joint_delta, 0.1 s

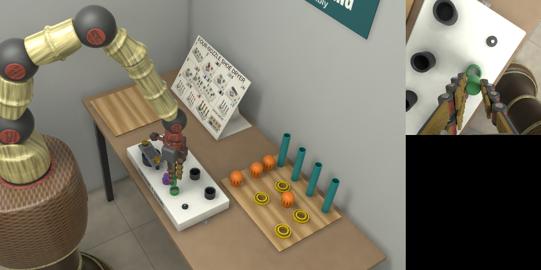R joints 5 16 42 97 1 25 38, 514 -43 883, -1 1 -100, -70 -72 1, 24. Torso joints 295. Base. Camera 228 -1116 2144, 25 68 -69, 95 -31 4

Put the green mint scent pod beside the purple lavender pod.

R504516508491495483505496 B500500500
